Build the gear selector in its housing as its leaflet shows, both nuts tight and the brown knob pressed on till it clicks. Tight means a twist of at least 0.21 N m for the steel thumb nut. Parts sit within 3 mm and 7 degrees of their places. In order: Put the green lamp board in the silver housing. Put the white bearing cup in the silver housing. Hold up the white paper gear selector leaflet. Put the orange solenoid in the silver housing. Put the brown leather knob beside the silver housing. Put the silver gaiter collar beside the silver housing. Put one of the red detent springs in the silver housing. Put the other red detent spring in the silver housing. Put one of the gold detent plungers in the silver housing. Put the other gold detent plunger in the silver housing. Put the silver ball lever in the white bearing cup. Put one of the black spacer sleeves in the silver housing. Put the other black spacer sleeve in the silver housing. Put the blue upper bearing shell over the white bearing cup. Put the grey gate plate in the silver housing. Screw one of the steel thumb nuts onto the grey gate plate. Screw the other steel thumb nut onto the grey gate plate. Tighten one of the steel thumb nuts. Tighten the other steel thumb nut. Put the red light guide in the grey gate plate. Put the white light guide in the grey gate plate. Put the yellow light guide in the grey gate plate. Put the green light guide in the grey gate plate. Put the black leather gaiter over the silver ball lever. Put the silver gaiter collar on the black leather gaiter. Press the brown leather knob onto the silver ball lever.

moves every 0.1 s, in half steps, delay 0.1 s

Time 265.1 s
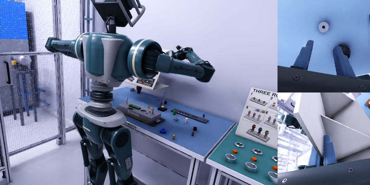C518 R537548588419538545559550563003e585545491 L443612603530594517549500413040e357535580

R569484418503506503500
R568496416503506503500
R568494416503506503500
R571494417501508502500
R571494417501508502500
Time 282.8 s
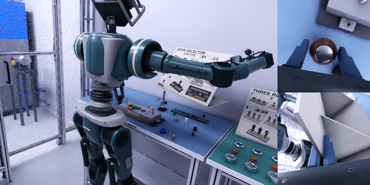C518 R606541505431537563571550549003e581534432 L472625590525595483444500417056e394535612

L500486500
L498462501
L503436503
L511416507500496500500
L534430516499490498500
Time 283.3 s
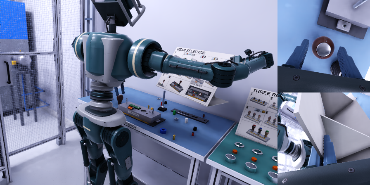C518 R606541505431537563571550549003e581534432 L473615591526595483445500417056e391533611

L567466535497482497500e549482521
L590500547496476495486e574490532
L596516552498472494500e584502528
L595524551498472494500e580510524
L596526552498472494500e584512518
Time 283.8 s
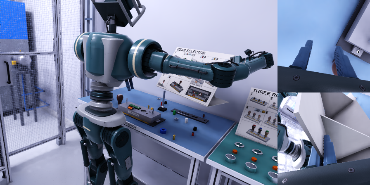C518 R606541505431537563571550549003e581535432 L493610602532594487463500407042e404530616

L595526553498472494500
L595526553499474493500
L595526553499474493500
L595528553499472493500
L595528553501472492500
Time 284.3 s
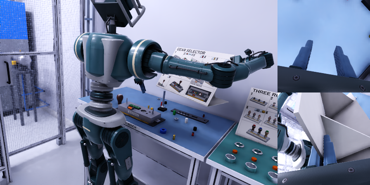C518 R606541505431537563571550549003e581535432 L519617616540592494487499401042e427535619

L595528553502472493500
L593526555502472493500
L592526553502472493500
L578524546502476493500
L558518535502482496500
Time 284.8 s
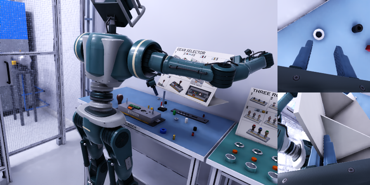C518 R606541505431537563571550549003e581535432 L545624630545589505513499401042e450545613

L536510524503490497500
L515504511502496499500
hold
hold
L495518497
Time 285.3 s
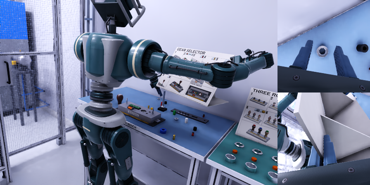C518 R606541505431537563571550549003e581535432 L551626634546588509519500402042e459549608

L490534495
L492540496
L497534500
L499520498
hold
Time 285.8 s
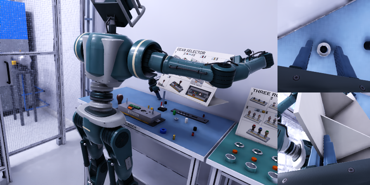C518 R606541505431537563571550549003e581535432 L550634633546588509519500402042e460553607

hold
L500500500500500500460
L500500500500500500460
L500500500500500500464
hold
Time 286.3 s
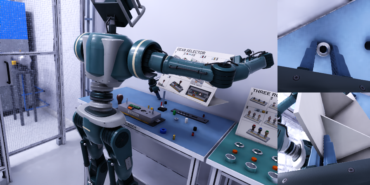C518 R606541505431537563571550549003e581535432 L550634633546588509519500402026e460554607

L499498498
L492482494500502500500e489478512
L480466486500506500500
L453468466500516500500
L428480446500524500500
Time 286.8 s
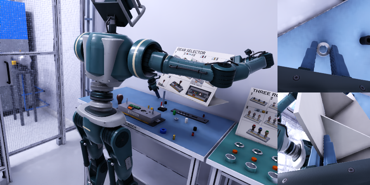C518 R606541505431536563571550549003e581535432 L547630631546588508515500401025e457549609

L417484439499528498500
L415484436498530501500
L415482436498530501500
L415484436500530500500
L413484437500530500500e424480506
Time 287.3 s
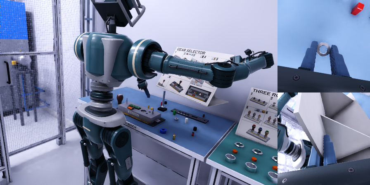C518 R606541505431537563571550549003e581535432 L524625614547588495489500401025e434542618

L415484436500530500500e426478502
L415484436498530501500e428480498
L413484437498530501500
L414484439500530500500
L413484437500530500500
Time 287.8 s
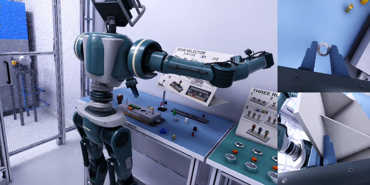C518 R606541505431537563571550549003e581535432 L500620597544588482462500407025e413536618

L412484436500530500500
L413486437500530500500e431488477
L414490439498530501500
L414498439500530503500
L420520442500528500500
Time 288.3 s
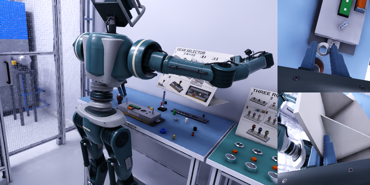C518 R606541505431537563571550549003e581535432 L477616580537588471438500421025e392534612

L429544450500524500500
L446560461500518500500e481524487
L462564474500514500500e494532492
L477548485
L489530493
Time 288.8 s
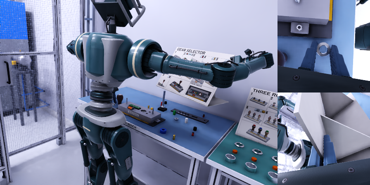C518 R606541505431537563571550549003e581535432 L461630569531588464425500434025e383540606

L497520500
L500518500
hold
hold
L500500500
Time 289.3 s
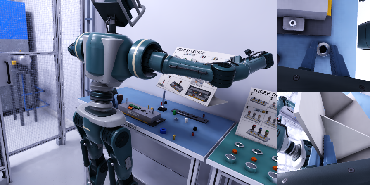C518 R606541505431537563571550549003e581535432 L460634568531588465425500434025e385542607

hold
hold
L500500500500502500500
L500500500500502500510
L500500500500500500508
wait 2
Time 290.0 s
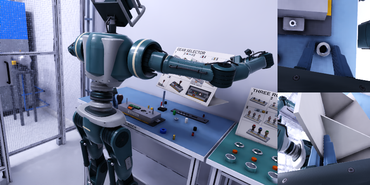C518 R606541505431537563571550549003e581535432 L461634568531588465425500434033e385542607

R491498511 L500486500
R473500530503498503500 L498464501501500502500
R453502553503494503500 L493444514508500506500
R440504572504492502500 L484436534514500514500
R431504582503492503500 L479436549521500519500
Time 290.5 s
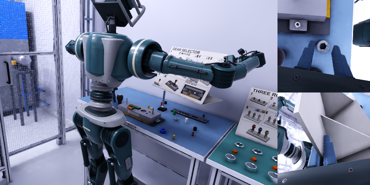C518 R599541514430536561570550550003e581535432 L460625570528591468425500434033e382539605

R428504585503492503500 L474442556527500522500
R429504583503492503500 L474446559528502524500
R429502583503492503500 L475448560528500526500
R428502585503492503500 L476462555525500523500
R429504586503492503500e518508558 L481484545521500519500
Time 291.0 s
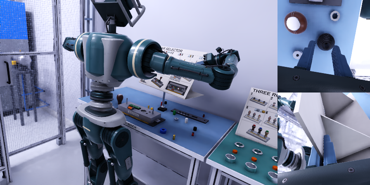C518 R580543537426537557567550555003e584539440 L453609586508599491425500434033e377534603

R428504585503492503500e517510567 L487498532514500514500
R428502585504494502500 L494500515
R428504585504494502500 L498500504
R428502585503492503500
R429502586503492503500
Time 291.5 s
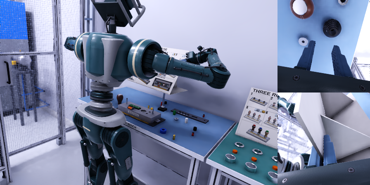C518 R560545560423537552564550559003e588542457 L451608592500600500425500434033e379533604

R430504585503494503500
R431504582503494503500
R431504582503492503500
R432516581503492503500
R437538577504494502500
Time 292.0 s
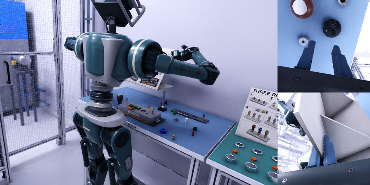C518 R541547583419536546559550563003e587545482 L451608592500600500425500434033e379533604

R445560568504496502500e473522567
R452576558501496502500e471526559
R457584552501496502500e466538552
R458588549501496502500e460544552
R467586538e462544542
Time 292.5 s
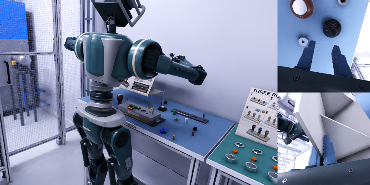C518 R527566601417537543556550566003e579551501 L451608592500600500425500434033e379533604

R481584521503498503500e470542523
R492570506e479536510
R497544500e488524505
R499528498e493516501
R500520500e493514501
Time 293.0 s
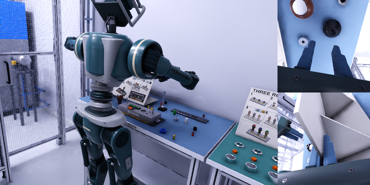C518 R523584605417536542555549567003e572560507 L451608592500600500425500434033e379533604

R502520499e493516501
R500520497500500503500e494514502
R499514498e494512502
Re496506501
hold
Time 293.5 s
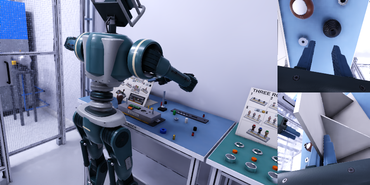C518 R523589605416535542555550567003e570563507 L451608592500600500425500434033e379533604

hold
hold
R500500500501500502500
hold
hold
hold
R500500500500500500533
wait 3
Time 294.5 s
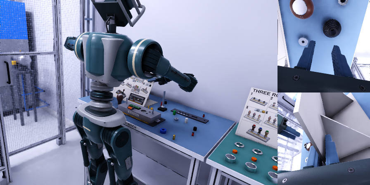C518 R523589605416535542555550567013e570564507 L451608592500600500425500434033e379533604

hold
hold
R507498496499500498500
R525492487
R544484478500500497500
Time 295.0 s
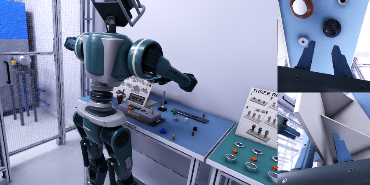C518 R524589605416536542555551567036e570563507 L451608592500600500425500434033e379533604

R556476471
R561476461499498498500
R557486447498494491500
R550498429496492483500
R543510411493488477500
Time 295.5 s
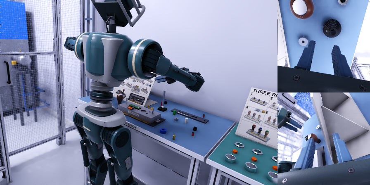C518 R538584595417539540556548567036e577559498 L451608592500600500425500434033e379533604

R540518401492486472492
R540522398493486470500
R541528397493486470500
R541534400493488470500
R540540401491488471500
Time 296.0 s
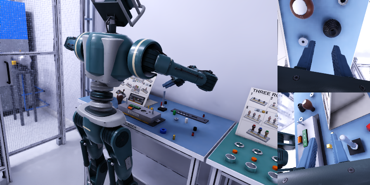C518 R550589569427562529560537571028e586552478 L451608592500600500425500434033e379533604

R539542404491490471500e509474433
R539544404491490471500
R541544406493490470500
R539546404493492470500
R539542404491494471500
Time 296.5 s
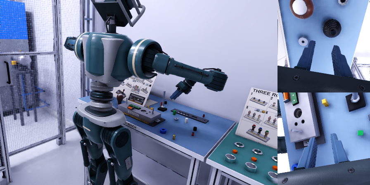C518 R561601542446583517562525574028e588546458 L451608592500600500425500434033e379533604

R541542406491494471500
R541542406493494470500
R541542406491496471500
R542540407490496469500
R542540407491496468500
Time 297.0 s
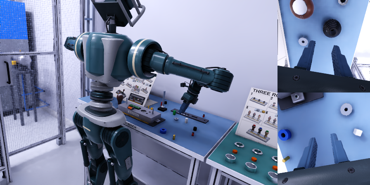C518 R572613516472596509564512576028e583542438 L451608592500600500425500434033e379533604

R542540407493498470500
R535534418492498475500
R527524438493500480500
R517516462496500485500
R509508482
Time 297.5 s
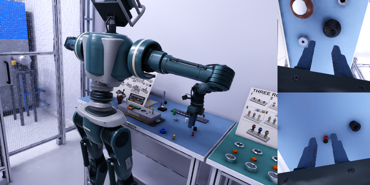C518 R583622493497600501564501576028e576536424 L451608592500600500425500434033e379533604

hold
hold
hold
R506516500
R511530501
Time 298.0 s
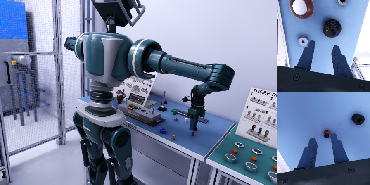C518 R584623491500600500564500577028e576536423 L451608592500600500425500434033e379533604

R508536501
R503530500
R502518499
R500506500
hold
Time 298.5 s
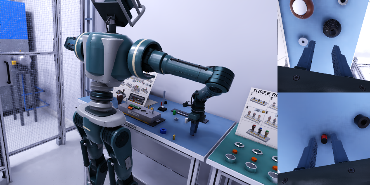C518 R585631491500600500564500577028e577538426 L451608592500600500425500434033e379533604

R499500498500500500472
hold
R500500500
hold
hold
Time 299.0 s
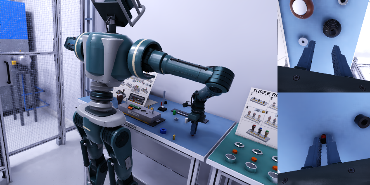C518 R585631491500600500564500577011e577538426 L451608592500600500425500434033e379533604

hold
R498496501
R490478506
R477460517
R450458534
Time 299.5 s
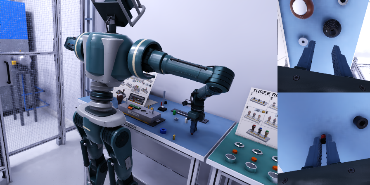C518 R584628492500600500564500576010e577538425 L451608592500600500425500434033e379533604

R426460549
R414462557e522518542
R414464557e527518553
R414466557
R415466554
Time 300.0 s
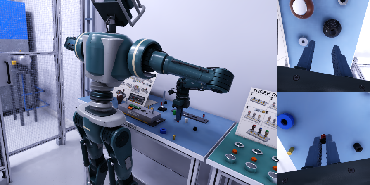C518 R563617506501600500564500577010e581541434 L451608592500600500425500434033e379533604

R413464555
R414464557
R416466555
R414468557e505520624
R413476558e492524630
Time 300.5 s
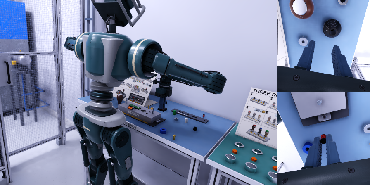C518 R539607521500600500564500576011e587550460 L451608592500600500425500434033e379533604

R414492557e478528626
R430526544
R452556530
R474564516
R493554504
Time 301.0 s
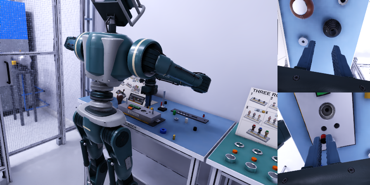C518 R521613533500600499564500576011e582558488 L451608592500600500425500434033e379533604

R500530500
hold
hold
hold
R502502499
R502504499
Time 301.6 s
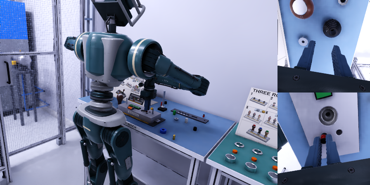C518 R520618533500600500565500576011e580562487 L451608592500600500425500434033e379533604

R503508497
R503510497
R502510499
R500508500
R500508500
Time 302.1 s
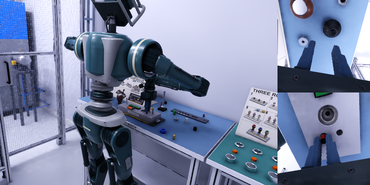C518 R521621533500600500564500576011e580563486 L451608592500600500425500434033e379533604

R500510500
R500512500
R500510500
R500506500
hold
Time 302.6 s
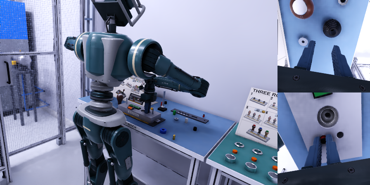C518 R521623533500600500565500576011e580564486 L451608592500600500425500434033e379533604

hold
R500500500500500500510
R500500500500500500506
hold
hold
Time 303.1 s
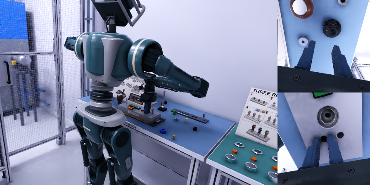C518 R521623533500600500565500576017e580564486 L451608592500600500425500434033e379533604

R500496500
R500474500
R503450500
R517432504499498498500
R539428509497496497500
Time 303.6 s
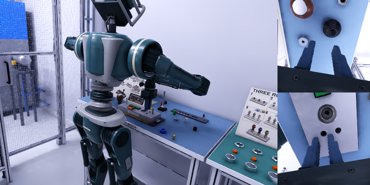C518 R522616533500600500564500577017e581562487 L451608592500600500425500434033e379533604

R570456517496494495500
R593490523495492494511
R606510526494490492500
R607516525495490491500
R606518526495490491500
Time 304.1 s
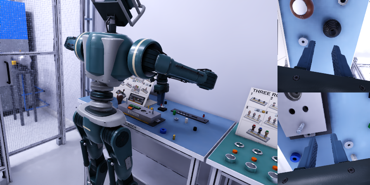C518 R544609538505600496558500581028e585552481 L451608592500600500425500434033e379533604

R606518526495490491500
R606518526495488491500
R606518526495488491500
R604518524497490490500
R606520526497490490500
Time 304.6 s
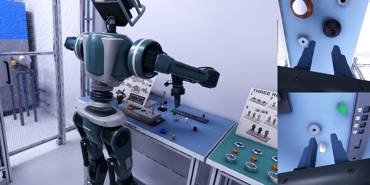C518 R573614545513599492550501587028e587549478 L451608592500600500425500434033e379533604

R604518527497490490500
R606518526497490490500
R606518526497488490500
R604518527497488490500
R604516527498490491500
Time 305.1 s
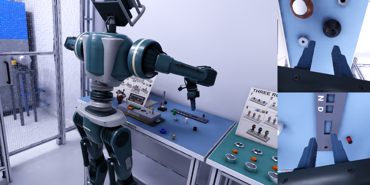C518 R602619552522597489541501591028e586548484 L451608592500600500425500434033e379533604

R601516527498490491500
R582512523498492491500
R555508516499494493500
R526504509
R507502505500498497500
